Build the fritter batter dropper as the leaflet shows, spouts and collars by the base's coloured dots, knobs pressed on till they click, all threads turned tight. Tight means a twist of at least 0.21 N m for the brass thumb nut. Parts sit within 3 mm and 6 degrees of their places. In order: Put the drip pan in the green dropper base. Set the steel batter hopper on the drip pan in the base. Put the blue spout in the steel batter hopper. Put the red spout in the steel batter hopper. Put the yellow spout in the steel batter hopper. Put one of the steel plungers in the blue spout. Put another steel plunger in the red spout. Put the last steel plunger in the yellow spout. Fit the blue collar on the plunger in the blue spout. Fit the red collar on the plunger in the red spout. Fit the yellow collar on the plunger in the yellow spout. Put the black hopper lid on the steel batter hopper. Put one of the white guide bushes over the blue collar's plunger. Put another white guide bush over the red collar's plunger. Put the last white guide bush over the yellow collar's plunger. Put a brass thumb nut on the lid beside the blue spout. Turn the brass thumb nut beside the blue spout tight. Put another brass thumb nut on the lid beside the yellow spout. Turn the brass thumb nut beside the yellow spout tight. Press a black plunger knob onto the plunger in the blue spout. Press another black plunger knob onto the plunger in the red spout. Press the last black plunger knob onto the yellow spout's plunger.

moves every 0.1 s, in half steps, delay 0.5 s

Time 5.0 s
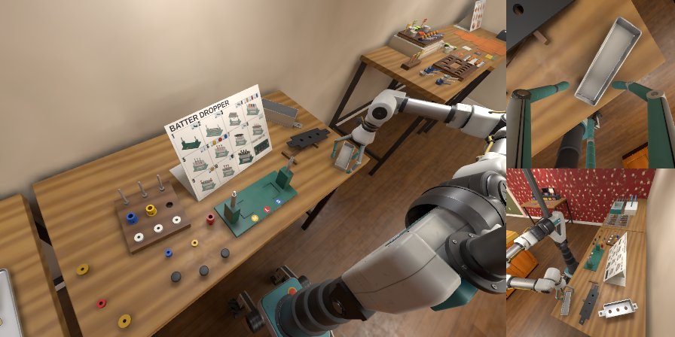C551 R631682413500600500587500450098t500445700i548528700m452528700e707590370

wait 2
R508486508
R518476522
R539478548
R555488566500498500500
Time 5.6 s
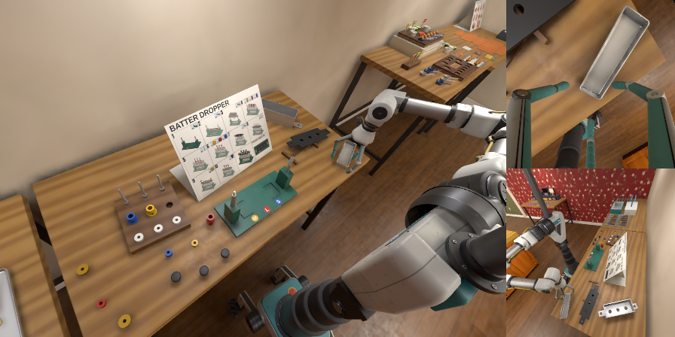C551 R631682413500600500587500450098t500445700i548528700m452528700e707590370

R556502570
R547510560
R532512541
R519508524
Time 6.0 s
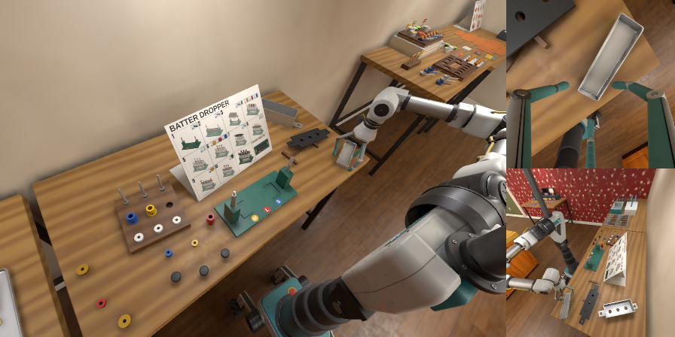C551 R633680415500600500587500450098t500445700i548528700m452528700e708590370

R509504510
R504502501
hold
R499500498
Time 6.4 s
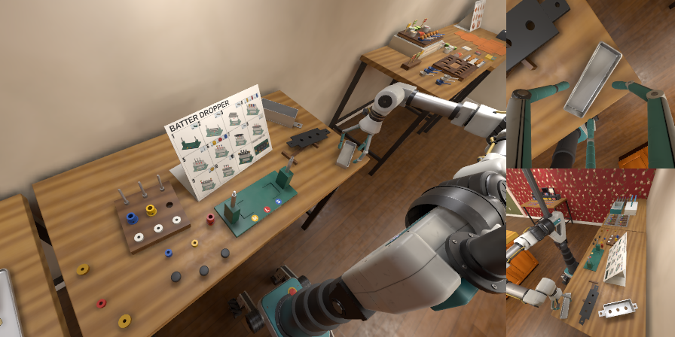C551 R643681428500600499587500451098t500445700i548528700m452528700e708590369

hold
hold
hold
hold
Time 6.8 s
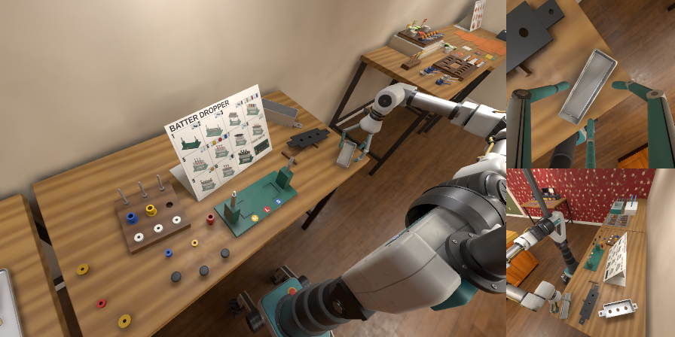C551 R645682430500600500587500451098t500445700i548528700m452528700e708590370

R499514496
R499530498
R499538498
R499532498
R499520496
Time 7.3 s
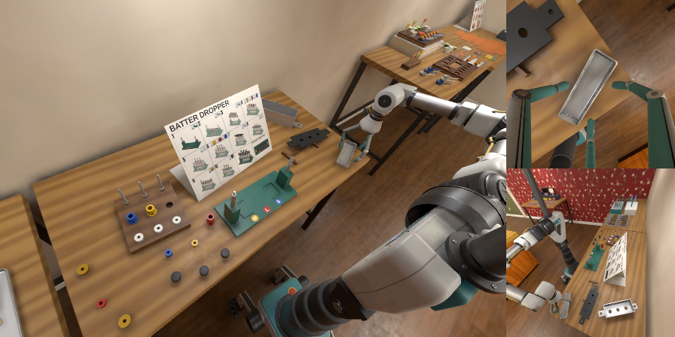C551 R645682430500600500587500451098t500445700i548528700m452528700e708590370

hold
hold
hold
Rt500503500i498499500m502499500
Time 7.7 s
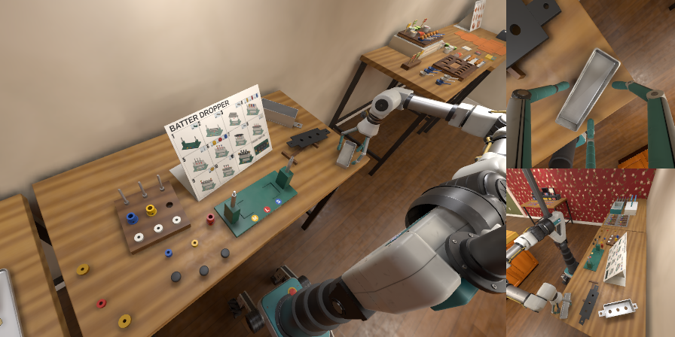C551 R645688431500600500587500451098t500445700i548528700m452528700e707591371

Rt500505500i496498500m504498500
Rt500505500
Rt500505500i496498500m504498500
Rt500505500i496497500m504497500
Rt500505500i496497500m504497500
Rt500505500i496497500m504497500
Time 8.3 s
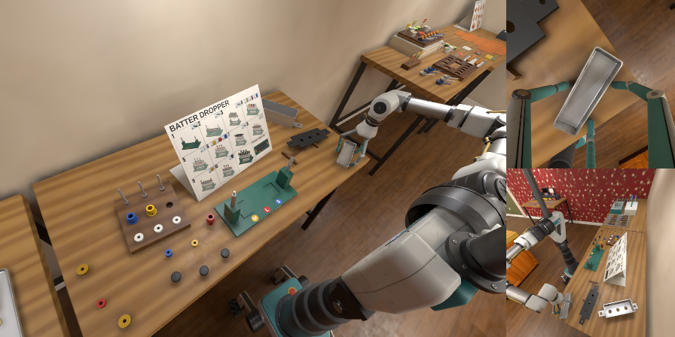C551 R645690431500600500587500451097t500445700i548528700m452528700e707591371

Rt500499500i496498500m504498500
Ri495498500m504498500
Ri495498500m505498500
Ri495497500m505497500
